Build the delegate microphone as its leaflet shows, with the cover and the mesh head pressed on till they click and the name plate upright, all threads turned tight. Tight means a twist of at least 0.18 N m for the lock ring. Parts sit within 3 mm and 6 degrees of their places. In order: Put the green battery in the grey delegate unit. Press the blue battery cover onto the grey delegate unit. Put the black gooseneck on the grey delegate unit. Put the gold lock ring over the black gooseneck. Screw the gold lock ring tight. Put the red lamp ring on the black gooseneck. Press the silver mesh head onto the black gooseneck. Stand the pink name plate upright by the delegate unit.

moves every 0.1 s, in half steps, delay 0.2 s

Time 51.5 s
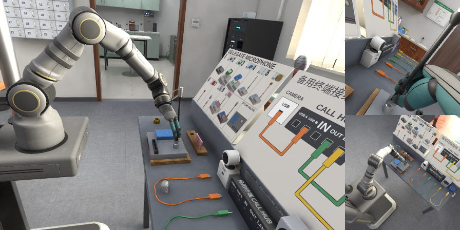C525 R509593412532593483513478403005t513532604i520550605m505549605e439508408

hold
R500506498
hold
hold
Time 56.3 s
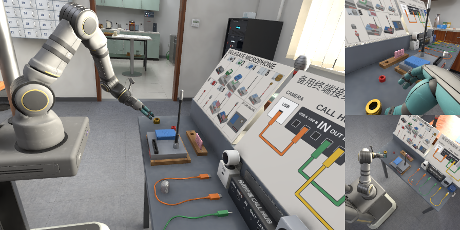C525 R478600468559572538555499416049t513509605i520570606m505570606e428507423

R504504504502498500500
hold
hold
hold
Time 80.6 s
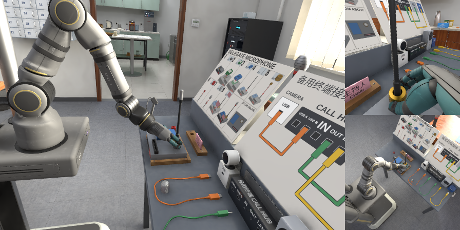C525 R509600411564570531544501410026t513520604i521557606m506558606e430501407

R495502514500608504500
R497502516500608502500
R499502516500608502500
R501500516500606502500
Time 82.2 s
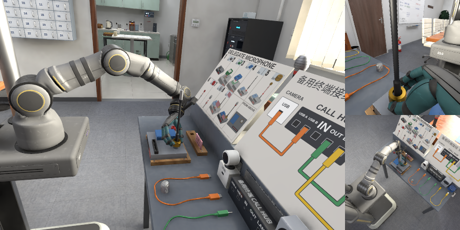C525 R510600412537571440415500447026t514519604i520557606m505558605e453533422

R500500500500500500500
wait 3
R500498500500496498500t500509499i499495499m500496499
R500498500500492498500t500502500i500499500m500499500
R500498500500488498500t500499500i500501500m500501500
R500500500500482500500t500499500i500501500m500501500
R496500500500464500500t500498500i500502500m500502500
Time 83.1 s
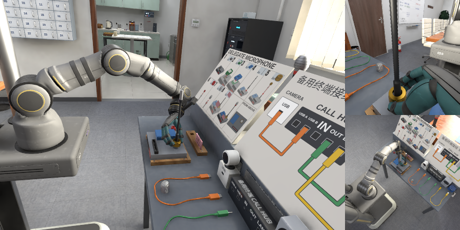C525 R510600412538571441416500446027t514518605i521558606m505558606e453531422

R494500498500444500500t500498500i500502500m500502500
R492500494502418500500t500494499i499509499m500507499
R490500490502396502500t499496500
R487502489502380502500i500505500
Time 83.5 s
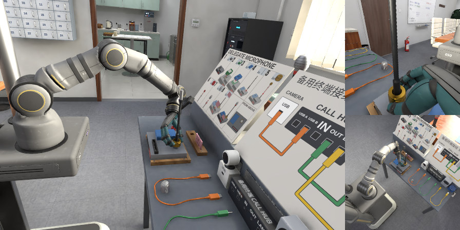C525 R509600412549571449427500431032t514516605i521561606m505561606e448524422

R485502489502372504500i500501500m500501500
R485504487502368504500i500499500
R485506487502368504500
R487506487502376504500
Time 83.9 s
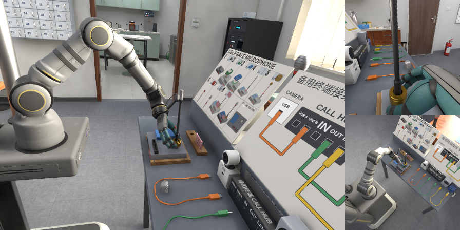C525 R510600411569571485479500402042t513512605i520567606m505566605e436508416

R489506487500388504500
R493506486500398504500
R499504486500404504500
R503502484502406502500
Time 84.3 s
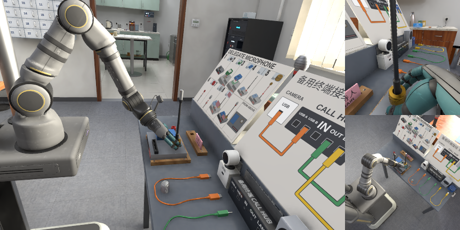C525 R509600411564571529541500409041t513512605i520566605m505566605e429501407

R505500486502406502500
R507502486502406502500
R509502488502404502500
R511502489502400502500
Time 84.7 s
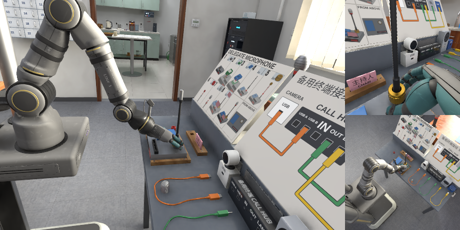C525 R508601410542572555579501439041t513512605i520566605m505566605e430500396

R514500491502394500500
R516500493502386500500
R518498497502378500500
R516498501502374502500
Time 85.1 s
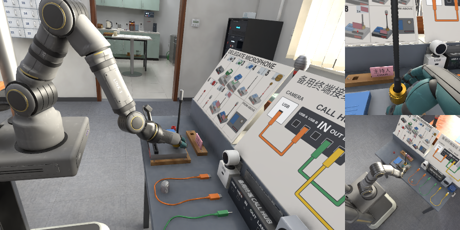C525 R509601410510572569599501485041t513512605i520566605m505566605e436505385

R514500503502380502500
R510500504500392502500
R506502504500416502500
R504500502500440502500
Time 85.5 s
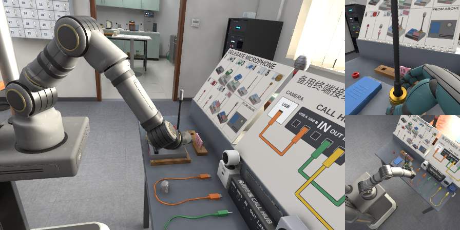C525 R511600411468571563589500546041t513512605i520566605m505566605e449518381

hold
R502500500500482500500
hold
hold
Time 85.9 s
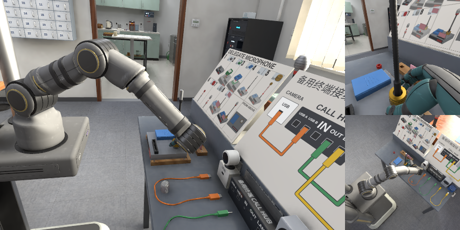C525 R511600411449571549570500572041t513512605i520566605m505566605e455525381

hold
hold
R500498500502502500500t500504500i500496500m500496500
R500496500t500505500i500495500m500495500
R500496500502504500500t500505500i500495500
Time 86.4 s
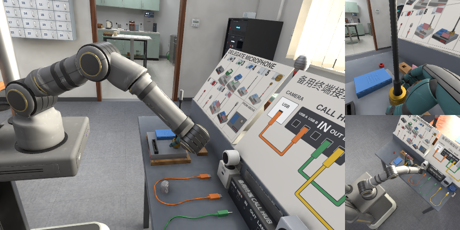C525 R511600411448571548568500573041t513512605i520566605m505566605e455526381

Rt500505500i500495500m500495500
Rt500505500i500495500m500496500
R500500500500502500500t500505500i500495500m500496500
R500500500500504500500t500500499i500497500m500501500
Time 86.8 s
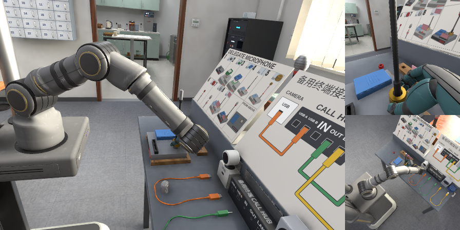C525 R511600411449571549569500572030t513518605i520560605m505560605e455526381

Rt500506498i500498499m500498499
R500500498500510500500t501511498i499496499m500496499
R498500496500516500500t501514497i499494498m500494498
R496500494500536502500
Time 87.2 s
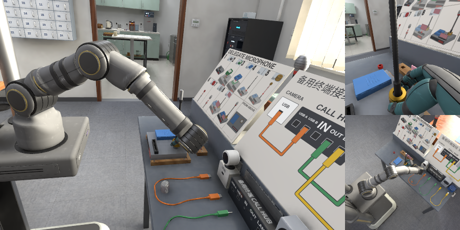C525 R511600411450571550570500571028t513518604i520558605m505559605e454525381

R494502492498556502500m500494498
R490502492498578502500e440426493
R488502491498592502500
R486502493498600502500
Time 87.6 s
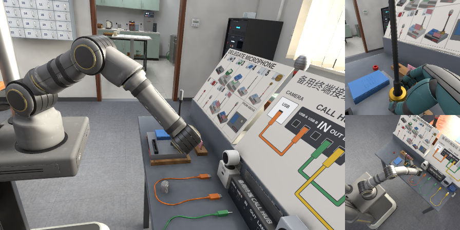C525 R511600410459570559582500557026t513520604i520558605m506559605e449518381

R484504493498604502500
R484504495498606502500
R482504495498606502500
R482502497498604504500
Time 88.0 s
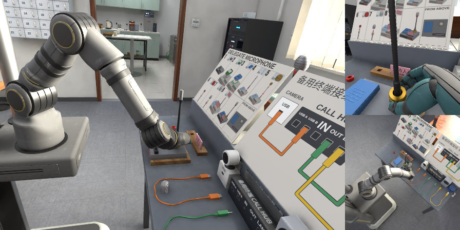C525 R510600410493570571600500510026t512520604i520558605m506559605e438507382

R484502499498600504500e460464578
R484502501500598502500
R486502505500598502500
R486502507500598502500
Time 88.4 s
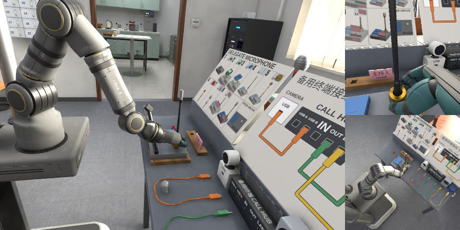C525 R510600410529571564591501458026t513520604i520559605m506559605e431501391

R488502509498598502500
R489502511498600502500
R491502510498602502500
R493502512500606502500
